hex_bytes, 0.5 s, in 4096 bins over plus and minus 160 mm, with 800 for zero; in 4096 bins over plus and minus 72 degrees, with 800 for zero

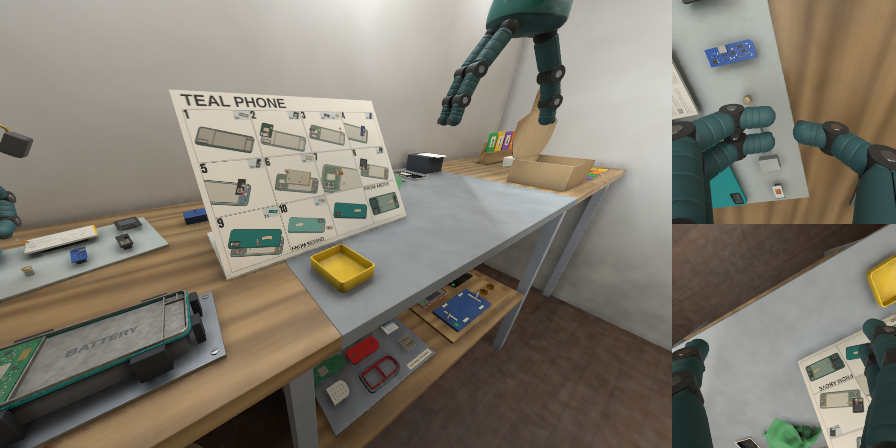R 227 -6 344, 0 100 0, -99 0 -13, 126, tips 0 -75 146, 12 74 147, -12 74 147. L -441 145 245, -2 100 4, 56 4 -83, 13, tips 0 16 130, 12 -14 131, -12 -14 131. Base. Camera 226, 0 43 90, 100 0 0

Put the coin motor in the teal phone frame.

80080080080080080000080080080080080080080080080076D6039B77C5803800E6A800800800800800800800800800800800800
